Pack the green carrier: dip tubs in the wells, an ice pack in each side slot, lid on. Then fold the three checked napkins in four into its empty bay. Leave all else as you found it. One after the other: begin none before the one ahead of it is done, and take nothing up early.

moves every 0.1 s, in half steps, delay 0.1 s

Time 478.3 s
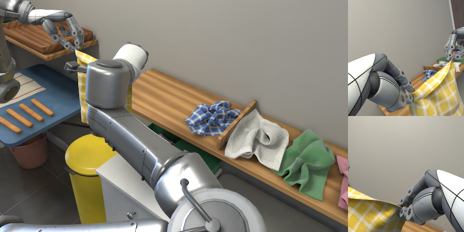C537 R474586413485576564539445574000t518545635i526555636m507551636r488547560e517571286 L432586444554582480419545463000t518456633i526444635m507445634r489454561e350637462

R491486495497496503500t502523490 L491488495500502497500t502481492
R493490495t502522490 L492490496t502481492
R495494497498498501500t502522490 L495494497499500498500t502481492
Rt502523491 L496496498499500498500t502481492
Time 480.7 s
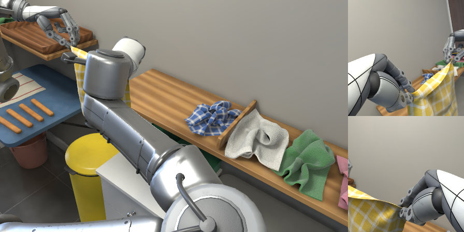C537 R472584413482577561538448576000t518545635i526555636m507551636r488547560e516569285 L430584444556580479419546463000t518456633i526444635m507445634r489454561e350636462

Rt502523490 Lt502481492
Rt502522490 Lt502481492
Rt502522490 Lt502481492
Rt502523490 Lt502481492
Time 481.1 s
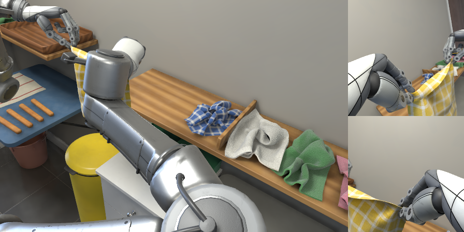C537 R472584413482577561538448576000t518545634i526555636m507551636r488547560e516569285 L430584444556580479419546463000t518456633i526444635m507445634r489454561e350636462

Rt502523491 Lt502481492
Rt502523491 Lt502481492
Rt502523491 Lt502481492
Rt502522490 Lt502481492
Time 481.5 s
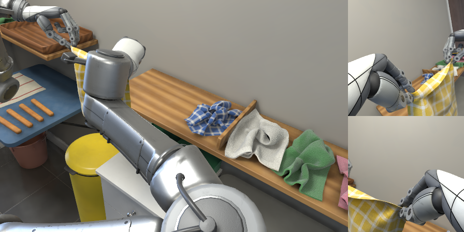C537 R472584413482577561538448576000t518545635i526555636m507551636r488547560e516569285 L430584444556580479419546463000t518456633i526444635m507445634r489454561e350636462

Rt502522490 Lt502481492
Rt502522490 Lt502481492
Rt502523491 Lt502481492
Rt502523491 Lt502481492
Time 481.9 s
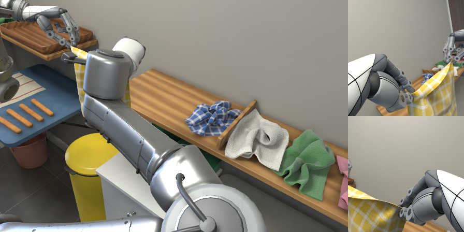C537 R472584413482577561538448576000t518545634i526554636m507551636r488547560e516569285 L430584444556580479419546463000t518456633i526444635m507445634r489454561e350636462

Rt502523491 Lt502481492
Rt502522490 Lt502481492
Rt502522490 Lt502481492
Rt502522490 Lt502481492
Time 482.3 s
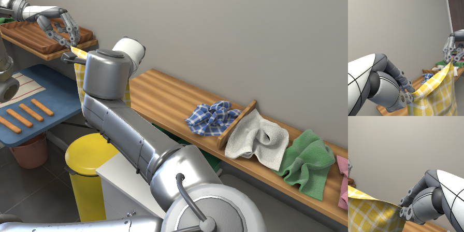C537 R472584413482577561538448576000t518545634i526555636m507551636r488547560e516569285 L430584444556580479419546463000t518456633i526444635m507445634r489454561e350636462

Rt502523491 Lt502481492
Rt502523491 Lt502481492
Rt502523491 Lt502481492
Rt502522490 Lt502481492
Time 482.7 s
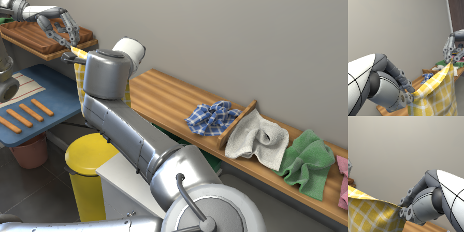C537 R472584413482577561538448576000t518545635i526555636m507551636r488547560e516569285 L430584444556580479419546463000t518456633i526444635m507445634r489454561e350636462

Rt502522490 Lt502481492
Rt502522490 Lt502481492
Rt502523491 Lt502481492
Rt502523491 Lt502481492
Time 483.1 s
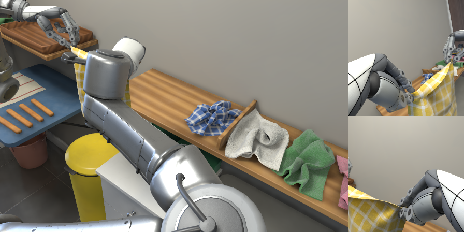C537 R472584413482577561538448576000t518545634i526554636m507551636r488547560e516569285 L430584444556580479419546463000t518456633i526444635m507445634r489454561e350636462

Rt502523491 Lt502481492
Rt502522490 Lt502481492
Rt502522490 Lt502481492
Rt502522490 Lt502481492
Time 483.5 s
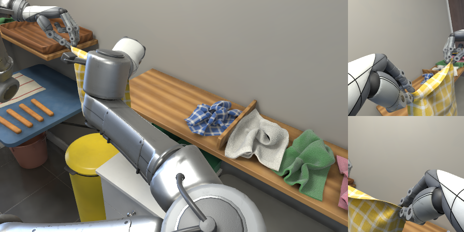C537 R472584413482577561538448576000t518545634i526555636m507551636r488547560e516569285 L430584444556580479419546463000t518456633i526444635m507445634r489454561e350636462

R499500498t502523491 L499500498t502481492
R499502498t502523491 L499502498t502481492
R499508498498500501500t502523491 L499508498500502500500t502481492
R499514498498498501500t502522490 L499514498498502501500t502481492
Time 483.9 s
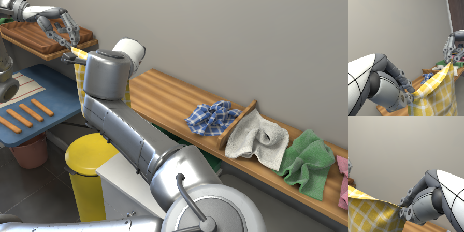C537 R472585413482577561538448576000t518545635i526555636m507551636r488547560e517569285 L430584444556580479419546463000t518456633i526444635m507445634r489454561e350637462

R499520498497496503500t502522490 L499520498498502501500t502481492
R499524498497496503500t502522490 L499526498498504504500t502481492e498524491
R502532499497496503500t502523491 L500532500498504504500t502481492e498530488
R502538499494496502500t502523491 L500538500497504503500t502481492e496532485
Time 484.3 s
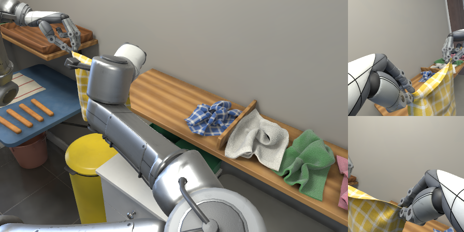C537 R472589413479578559537450578000t518545634i526554636m507551636r488547560e518572285 L430589444554581476418544465000t518456633i526444635m507445634r489454561e349642460

R500542500494496502500t502523491 L500542500497504503500t502481492e490536485
R500544500494496502500t502522490 L498546501498504504500t502481492e489538483
R500546500495496504500t502522490 L498546501498504504500t502481492
R500548500495496504500t502522490e506522508 L500546500498504504500t502481492
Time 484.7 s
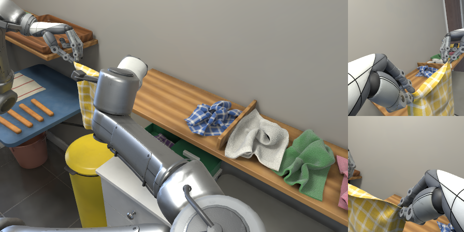C537 R473599413476580555536454581000t518545634i526555636m507551636r488547560e519577286 L430599444551582473416542466000t518456633i526444635m507445634r489454561e346649457

R500548500496496501500t502523491 L502548499498504504500t502481492
R503548500496496501500t502523491 L500548500498504504500t502481492
R501548502496498501500t502523491 L500548500t502481492
R501546502496498501500t502522490 L500548500500502503500t502481492
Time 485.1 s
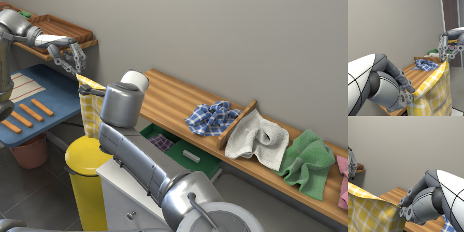C537 R473611413473581552534458584000t518545635i526555636m507551636r488547560e520582287 L431611444548583471414539468000t518456633i526444635m507445634r489454561e343657453

R500548500t502522490m499489493 L500548500500502503500t502481492
R500548500498498501500t502522490 L501546502t502481492e491534476
R500548500t502522491 L501546502500500503500t502481492e493536475
R500548500497500500500t502522491 L500548500t502481492
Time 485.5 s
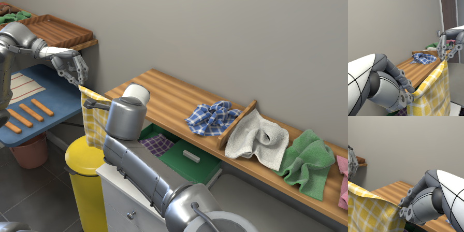C537 R474620414472582550534460585000t518545634i526555636m504550635r488547560e522589289 L431620445546583470413537469000t518456633i526444635m507445634r489454561e340664448

R500546500t502522491 L500548500t502481492
R501546502497500500500t502522491e503530510 L500546500501500502500t502481492
R501548502t502522491e504528507 L500546503t502481492
R501548502498502501500t502522491e504534507 L501548502t502481492
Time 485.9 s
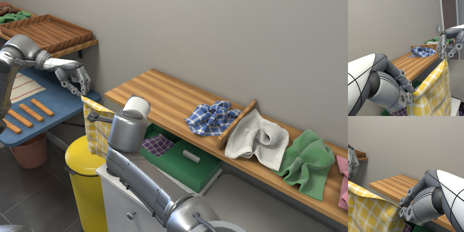C537 R474630414472583549534461586000t518545634i526555636m504550635r488547560e522596290 L431630445545584470412536469000t518456633i526444635m507445634r489454561e336670443

R500548500t502522491 L501548502501500502500t502481492
R501546502499502498500t502522491 L501546502t502481492
R501546502t502522491 L501546502501498502500t502481492
R500548503499504498500t502522491 L500548500501498502500t502481492e491524466
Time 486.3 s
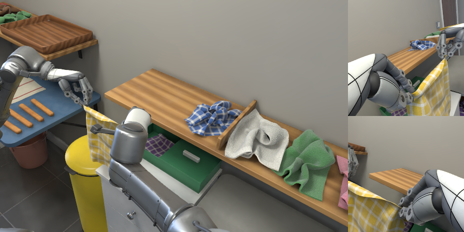C537 R475641415473583548535462586000t518545634i526555636m504550635r488547560e523604291 L432640446545585471412536469000t518456633i526444635m507445634r489454561e333676438

R498546501499504498500t502522491 L500546500501496502500t502481492
R501544502499504498500t502522491 L501542502t502481492
R501540502499502498500t502522491 L501538502501498502500t502481492
R500532500500502497500t502522491 L500534503503498500500t502481492
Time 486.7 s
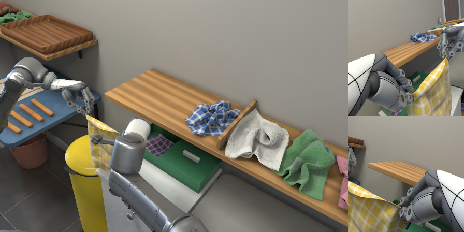C537 R475651415475584548537462585000t518545634i526555636m504550635r488547560e522613293 L432650447544585472412535467000t518456633i526444635m507445634r489454561e331681431

R500526500500502497500t502522491 L498526501503498500500t502481492
R500520500499502498500t502522491 L499520498t502481492
R500512500t502522491 L499512498t502481492
R499508498500502500500t502522491 L499508498500498500500t502481492
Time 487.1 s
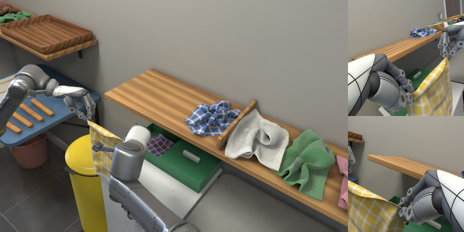C537 R476657416477585548537462585000t518545634i526555636m504550635r488547560e522617293 L433656447544586474412535467000t518456633i526444635m507445634r489454561e329683428

Rt502522491 L499504498t502481492
Rt502522491 Lt502481492
Rt502522491 Lt502481492
R497498500t502522491 Lt502481492
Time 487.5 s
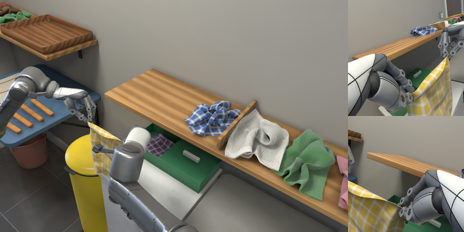C537 R476657416477585548538462584000t518545634i526555636m504550635r488547560e522618293 L433657447544586474413535466000t518456633i526444635m507445634r489454561e329683428

Rt502522491 Lt502481492
Rt502522491 Lt502481492
Rt502522491 Lt502481492
Rt502522491 Lt502481492
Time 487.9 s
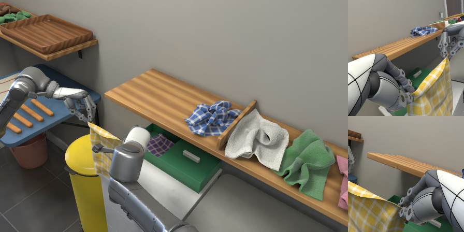C537 R476657416477585548538462584000t518545634i526555636m504550635r488547560e522618294 L433657447544586474413535466000t518456633i526444635m507445634r489454561e329683428

Rt502522491 Lt502481492
Rt502522491 Lt502481492
R499500498t502522491 L500500500t502481492
R500502500t502522491 L500502500t502481492
R498506501502500499500t502522491e499502506 L498506501502500499500t502481492
R500512503t502522491 L498512504502498499500t502481492
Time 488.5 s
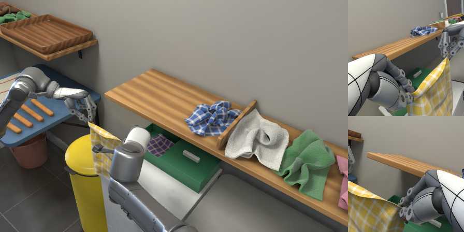C537 R476658416477585548538462584000t518545634i526555636m504550635r488547560e522618294 L433657447544586474413535466000t518456633i526444635m507445634r489454561e329684427

R502516506502502499500t502522491 L501516507502496499500t502481492
R506520508503504497500t502522491 L504520507503496497500t502481492
R508522509t502522491 L506522511505496496500t502481492
R507524512503504497500t502522491 L507524512502494496500t502481492
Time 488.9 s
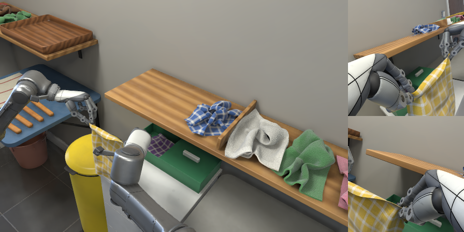C537 R477662418479584550539460583000t518545634i526555636m504550635r488547560e521623295 L434662449546586477414537465000t518456633i526444635m507445634r489454561e328686424

R509524514505504496500t502522491 L509524514502494496500t502481492
R510524515505504496500t502522491 L510524512505494496500t502481492e512516477
R510522515505502496500t502522491 L511522514505494496500t502481492
R511522517503504497500t502522491 L513522515502494496500t502481492
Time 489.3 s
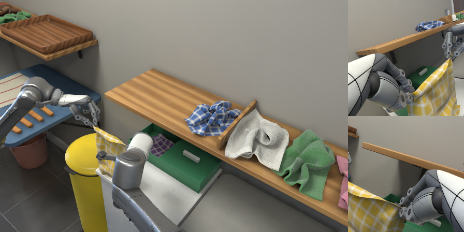C537 R479667421482583553540457581000t518545634i526555636m504550635r488547560e519629297 L436667453549585480416540462000t518456633i526444635m507445634r489454561e330689420

R511520517503504497500t502522491 L511522517503494497500t502481492
R511520517t502522491 L510520518503496497500t502481492
R511520517503502497500t502522491 L511518517503496497500t502481492
R512518518503502497500t502522491e493518514 L512518518502496496500t502481492
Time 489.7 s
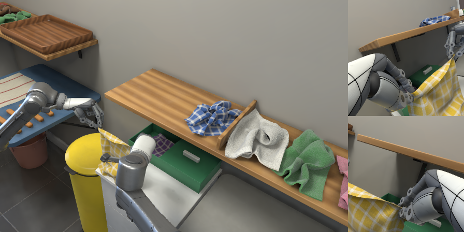C537 R482673426485582555541455579000t518545634i526555636m504550635r488547560e518635299 L439672457552584484419542460000t518456633i526444635m507445634r489454561e331690418

R512518518503502497500t502522491e494514515 L512520518503496497500t502481492
R512520518503504497500t502522491e491520515 L512520518503496497500t502481492
R514520517t502522491e489526512 L512520518503496497500t502481492
R512518518503502497500t502522491e489526512 L513518515503496497500t502481492
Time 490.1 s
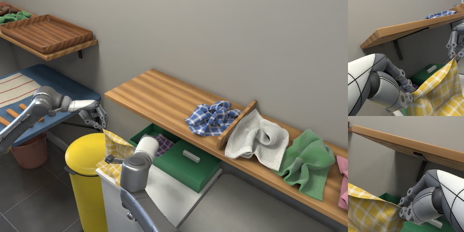C537 R485677429487582556542453578000t518545634i526555636m504549635r488547560e516638301 L442676461554583486421544458000t518456633i526444635m507445634r489454561e333691416

R511520517503502497500t502522491 L513518515503496497500t502481492
R511520517503502497500t502522491 L512520518502496499500t502481492
R511520517503502497500t502522491 L512520518503496497500t502481492
R512520518503504497500t502522491 L511520517503494497500t502481492
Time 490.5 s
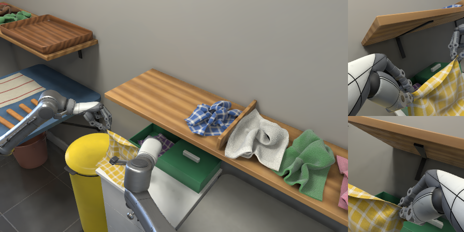C537 R488681433489581558542451577000t518545634i526555636m504549635r488547560e514644303 L445681465555583489422546457000t518456633i526444635m507445634r489454561e335691415

R512520518503504497500t502522491 L511520517502494496500t502481492
R511520517503502497500t502522491 L511520517502496496500t502481492
R511520517503502497500t502522491 L511520517503496497500t502481492
R512518518503504497500t502522491 L511520517503496497500t502481492
